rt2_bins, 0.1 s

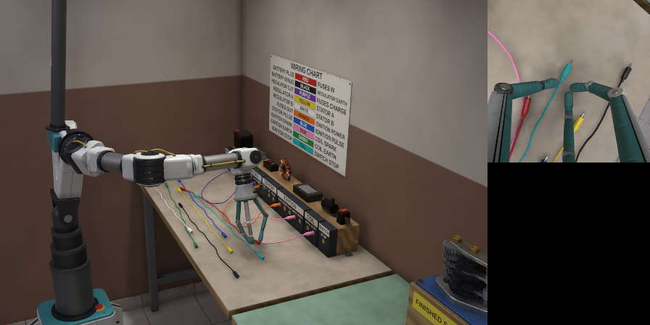R 536 -608 58, -1 -36 -93, -100 2 0, 17, tips 0 -27 199, 7 5 200, -8 4 200. Base. Camera -322 -2151 997, 44 83 -34, 88 -47 0

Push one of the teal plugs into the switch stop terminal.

0 129 123 119 128 128 128 231 128 128 128 128 128 128 128 128 128 128 128 128
